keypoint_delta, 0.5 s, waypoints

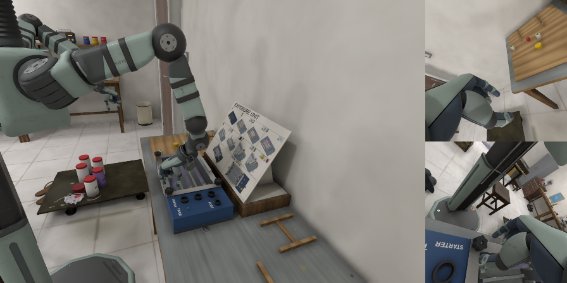R -132 461 645, -1 100 0, -98 -1 21, 24, tips 12 14 105, 13 64 105, 5 37 62, -8 34 55. L -511 335 1123, 0 100 0, -62 0 -78, 23, tips 13 -15 105, 13 -64 105, 5 -37 62, -8 -34 55. Base. Camera 1376, 2 42 91, 100 -4 0

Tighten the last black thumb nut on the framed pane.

R496517492495500500504501498t499500500i500501500m500500500r500500500 L499500500503500504498500497t500500500i500500500m500500500r500500499
